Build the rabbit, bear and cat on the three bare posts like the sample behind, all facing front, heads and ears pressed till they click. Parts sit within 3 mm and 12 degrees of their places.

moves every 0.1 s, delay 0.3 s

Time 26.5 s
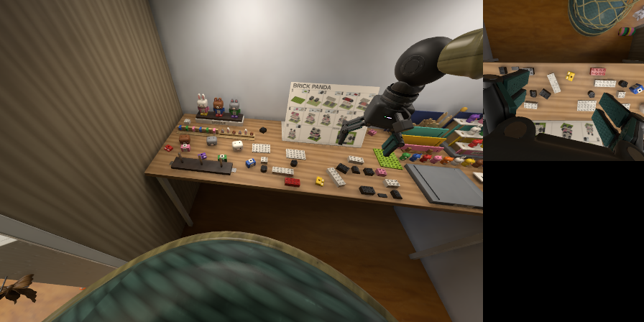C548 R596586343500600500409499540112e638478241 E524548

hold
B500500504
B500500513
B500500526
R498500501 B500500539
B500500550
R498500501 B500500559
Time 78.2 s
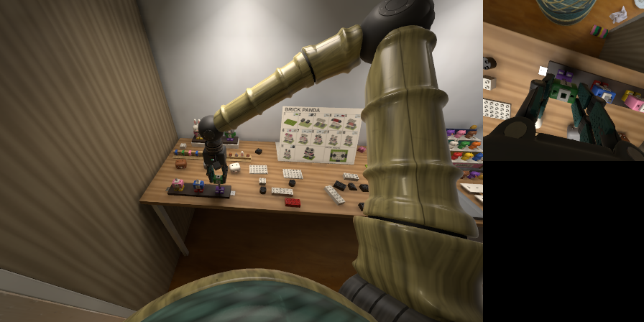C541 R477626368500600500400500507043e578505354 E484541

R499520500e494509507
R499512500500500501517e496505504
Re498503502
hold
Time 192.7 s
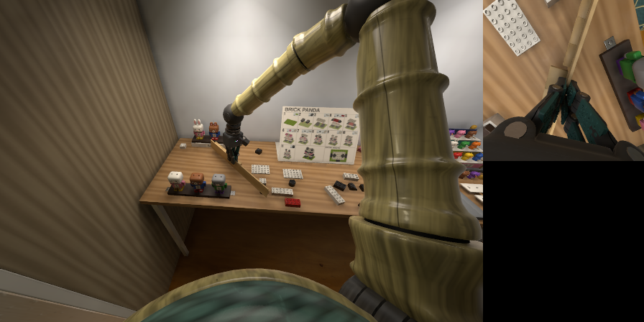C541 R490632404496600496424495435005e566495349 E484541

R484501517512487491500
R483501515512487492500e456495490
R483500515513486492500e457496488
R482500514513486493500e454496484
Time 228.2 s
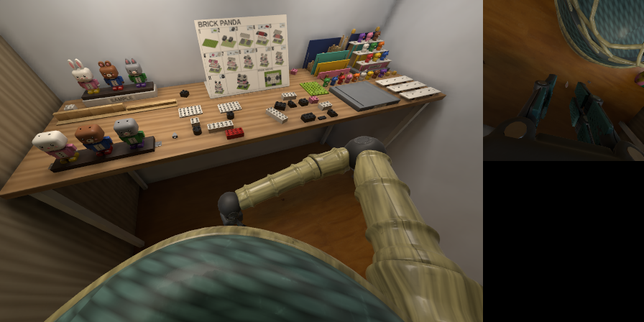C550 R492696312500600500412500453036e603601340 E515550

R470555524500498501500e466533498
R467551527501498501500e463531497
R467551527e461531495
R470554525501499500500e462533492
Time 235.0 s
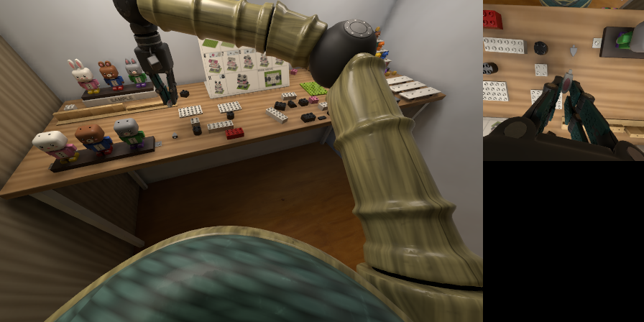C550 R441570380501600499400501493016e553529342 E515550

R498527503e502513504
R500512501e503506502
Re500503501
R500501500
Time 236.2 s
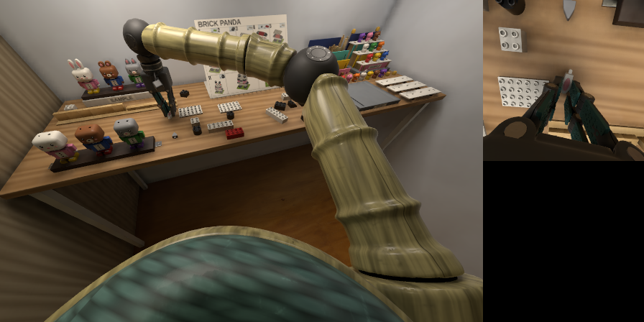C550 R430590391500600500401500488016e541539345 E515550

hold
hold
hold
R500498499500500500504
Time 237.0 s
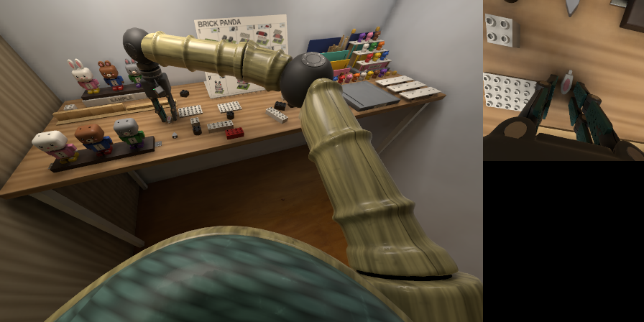C550 R428594390500600500403500478032e540542345 E515550

R521462474e527478496
R533478458500499500500e546482498
R541491450500498500500e554489499
R543498447499497499500e555495498
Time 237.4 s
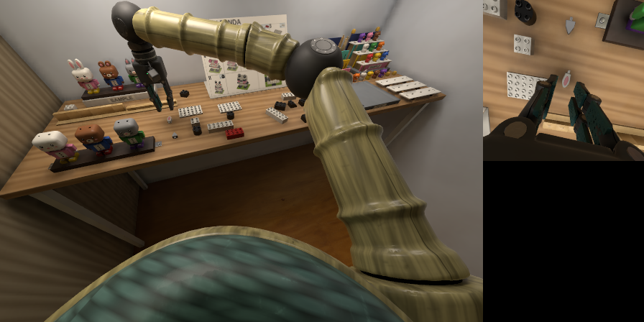C550 R431579386500600500403500478032e542536344 E515550

R542501447499495499500e551497496
R542502447499493500500e549499495
R543502446498491500500e547501494
R543502447498489499500e544503493
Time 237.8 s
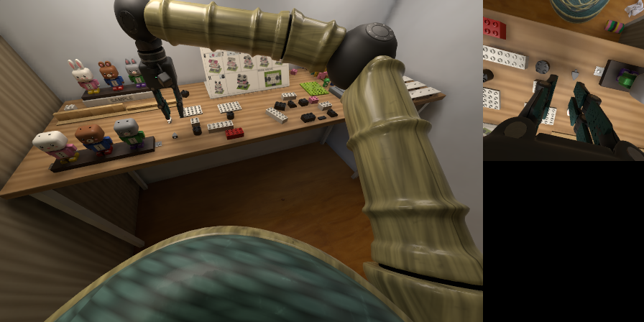C550 R448575365500600501403500474032e563530343 E515550

R543503447498488499500e543503491
R542504446499488499500e541505491
R541510448499488499500e538507491
R539519450498488499500e535511492
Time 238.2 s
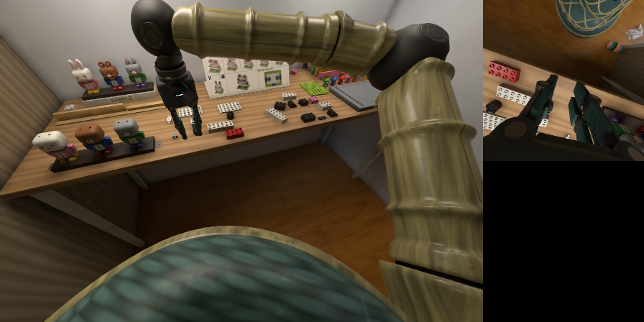C550 R466576342499600501408500460032e584529340 E515550

R534535457498489499500e529522497
R527549467498488499500e522532502
R517560479498488499500e513538506
R509565489499488500500e506542508
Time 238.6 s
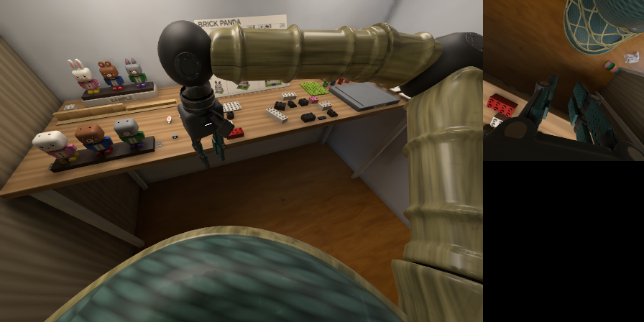C550 R482580322500600501415500447032e601532336 E515550

R504567495499488500500e501545509
R501567498499489500500e498544508
R501567499500489500500e498543506
R501566499500488500500e500544505
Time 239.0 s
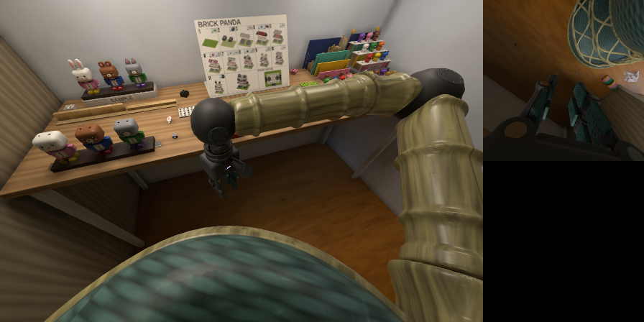C550 R490608312500600500428500431032e607547338 E515550

R501566499500488500500
R500566499501489500500
R501566499501489500500e497545500
R501566500500488501500e500550497
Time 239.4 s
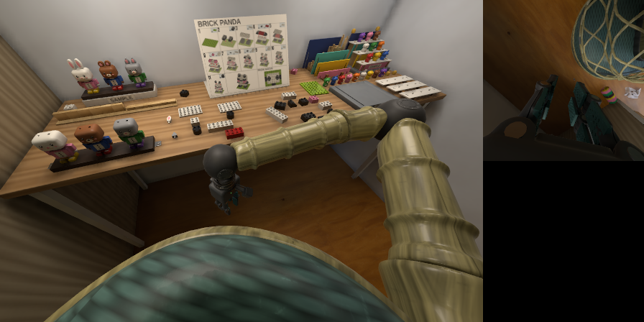C550 R490637311500600499441499419032e607567341 E515550

R501567499500488501500e499542497
R501566499501488500500e496537497
R501566499500489500500e494537496
R501566500500489500500e494534496
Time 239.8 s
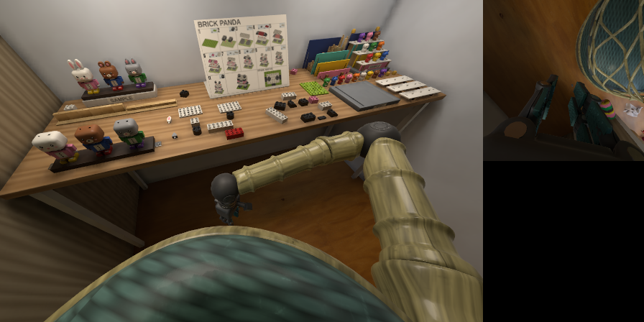C550 R491667311500600499456499410032e605585341 E515550

R501566500500489500500e493534495
R500566500501488501500e491532495
R499566500501488501500e488532495
R496565499500488500500e484533495
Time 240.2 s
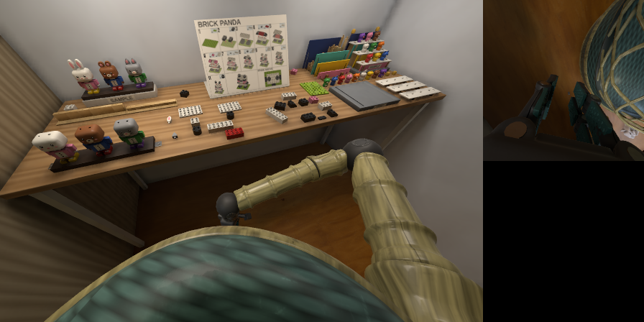C550 R491692311501600499470500405032e603601340 E515550

R487563497500489500500e475535496
R475559495501489500500e464536497
R462551494501490500500e454535497
R452542492500491501500e446532497
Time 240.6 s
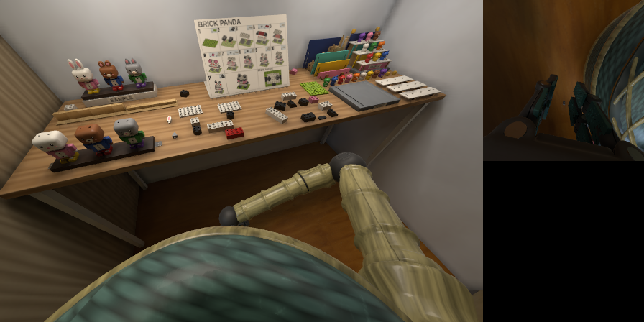C550 R490725310501600499490499401032e597615337 E515550

R444532490500493501500e441529496
R439524489501494500500e439526493
R437521490501496500500e439525489
R440524490e443525485
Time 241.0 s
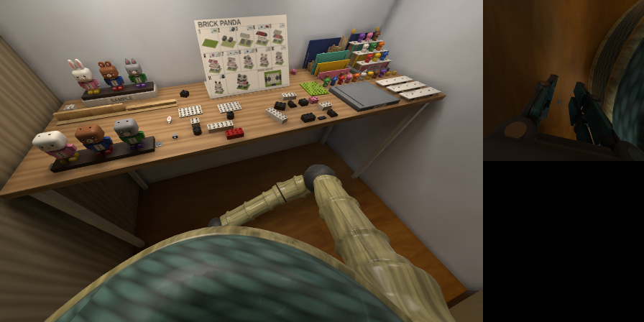C550 R475745307500600500503500400032e578630336 E515550

R453534492e454528481
R469541495e467528479
R485536498e482522483
R495524500
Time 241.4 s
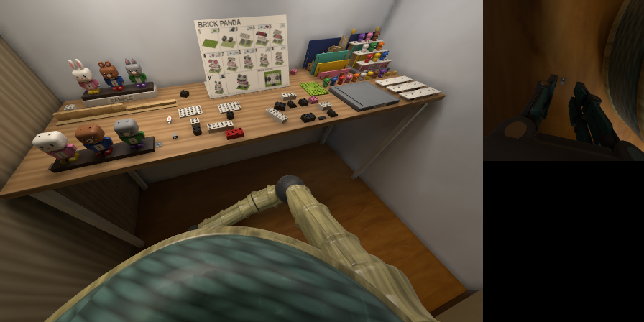C550 R446758302501600500510500400032e552642331 E515550

R500511501
R501503500500500501500
R501500500
hold
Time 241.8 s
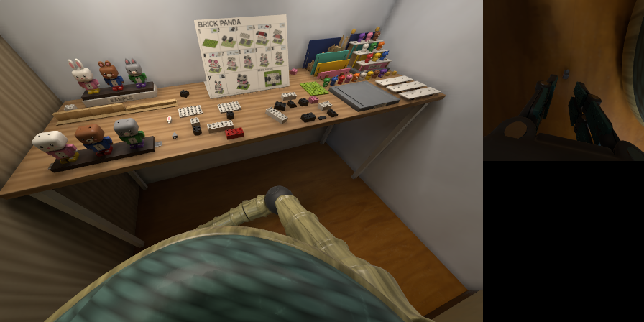C550 R441771301501600500509500400032e542651324 E515550

R500501500
R500507500
R501515500
R501523500e496513489
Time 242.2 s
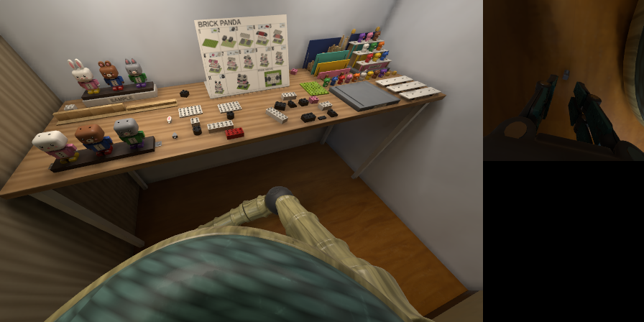C550 R441771301500600500509500400032e542651324 E515550

R501526501e495515487
R500521500e496512490
R500512500500500500468
R500505499
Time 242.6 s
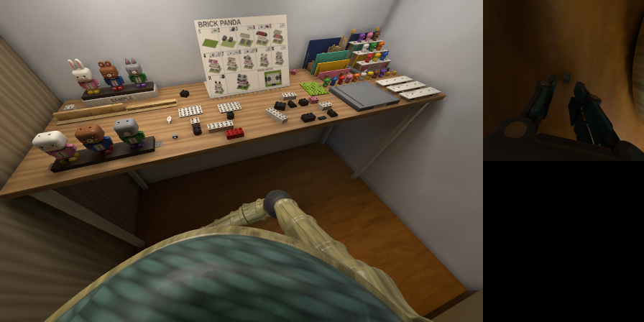C550 R441779301500600500509500400032e541655321 E515550

hold
hold
R500499501
R500492501
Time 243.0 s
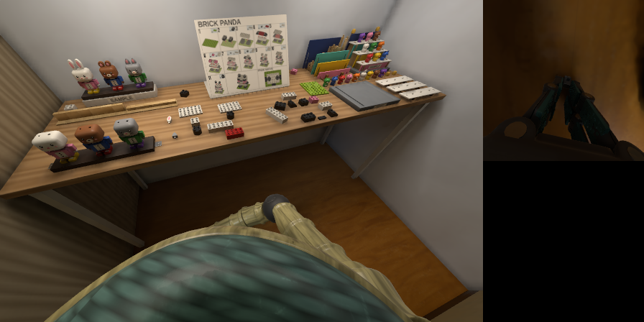C550 R441784301500600500509500400016e539658318 E515550

R502481500
R509466501e517482517
R519455503e528475522
R535454507e541470525
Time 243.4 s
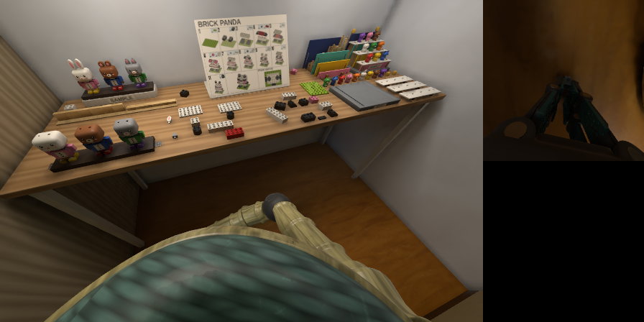C550 R441782301500600500509500400011e539657319 E515550

R549459509e550468524
R557465510e556468520
R559466510e557467516
R557463510e555464513
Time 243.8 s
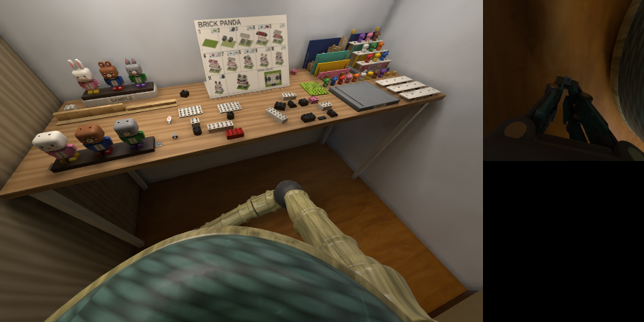C550 R452763303500600500509500400011e551647328 E515550

R553458509e553460511
R545451508e547457510
R536445507e540455509
R525438505e531453509
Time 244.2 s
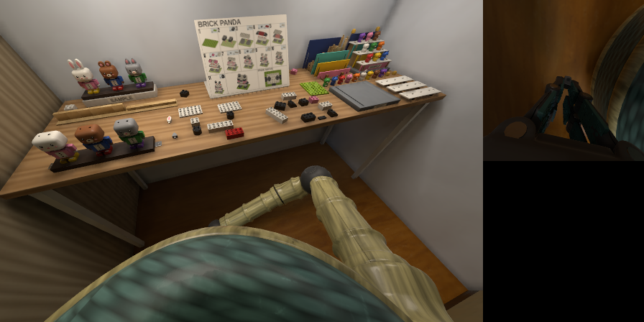C550 R474749307499600500509500400011e575632335 E515550

R516435503e523453508
R508433502e515453508
R503432502500501500500e511454507
R500432502500504500500e511457505
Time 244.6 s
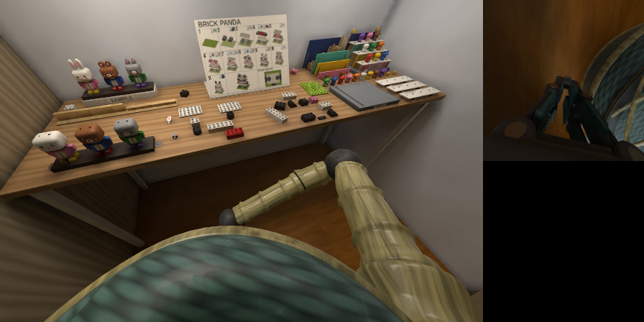C550 R489726310499600500509500400011e593613339 E515550

R499432501499507501500e512459502
R498432500499510503500e517461499
R498432501499513504500e519464496
R499432501500515504500e517467494
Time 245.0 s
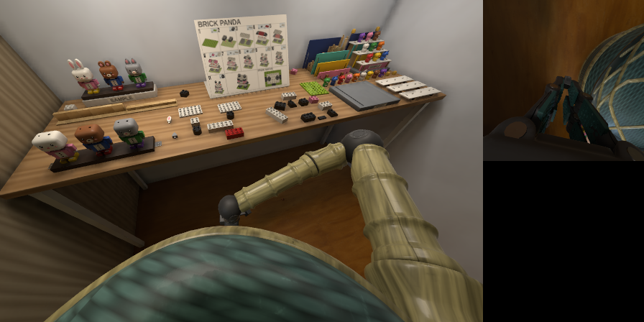C550 R492693311499600501506501400011e599593342 E515550

R499432501500516504500e518466494
R499432501501517504500
R499433502501517505500e514463491
R498432502501516505500e514465490
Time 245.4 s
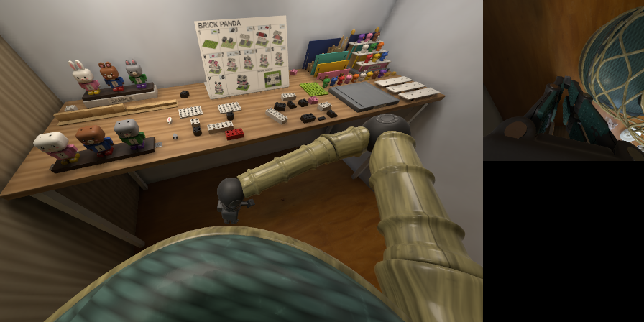C550 R491668311494600501489500401011e607578341 E515550

R499432501501516504500e512462490
R498431502502516504500e509457489
R498432501502516504500e508459488
R499431502502517504500e508457486
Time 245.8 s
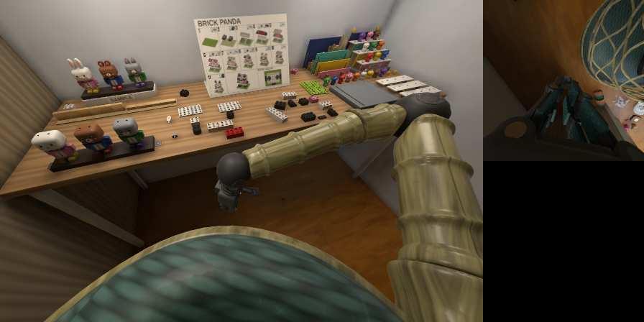C550 R491633312487599506462500407011e613561337 E515550

R498431502502517504500e506454484
R495432504502516504500e502454483
R491434508503516504500e496455484
R481439517503517503500e484458490
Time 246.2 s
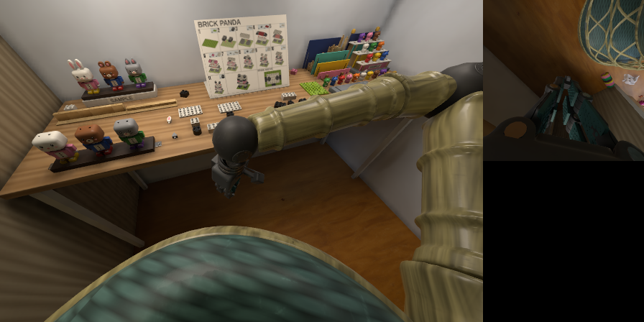C550 R491604312484598513441501419011e617542332 E515550

R470446526503517503500e472461496
R458462534504516503500e460468503
R451476540505516503500e451475508
R448488544505516503500e447481510
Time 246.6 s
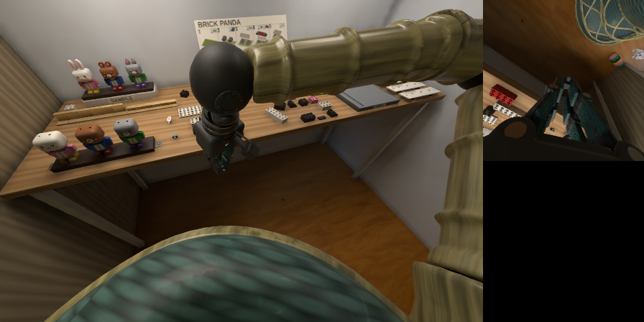C550 R485577317483596521423500436011e615523326 E515550

R447494545505516503500e445485510
R447503544504514502500e444492511
R450512541504510502500e447500512
R464530529503506502500e462511513
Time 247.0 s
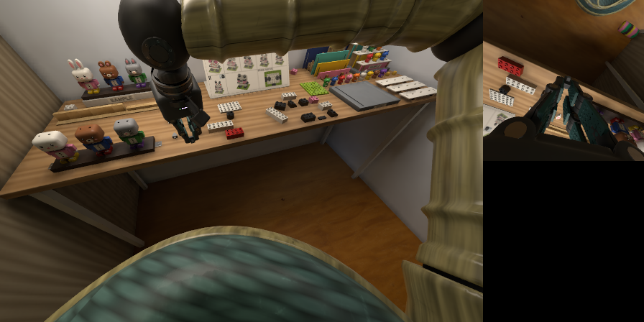C550 R465568334486595529410501456011e595512328 E515550

R480544517502503502500e477518513
R491540508e489517510
R497526503e496512507
R500512500500500500500e499507504
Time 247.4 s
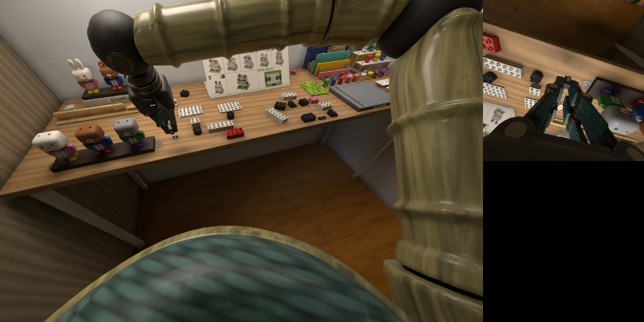C550 R447576349489593535405501469011e574511333 E515550

hold
R500501500
hold
R500501500
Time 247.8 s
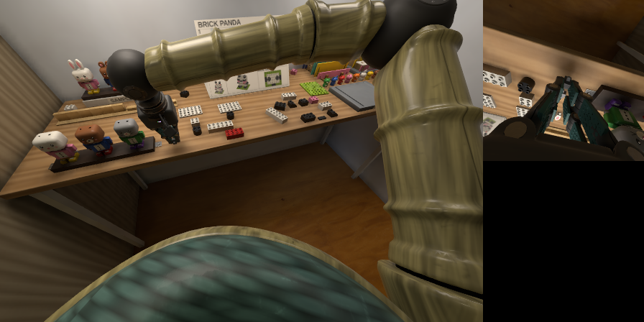C550 R446586350489593535405500469011e571517337 E515550

R499507500
R499513499
R500513500
R500509500500500500514
R500505500
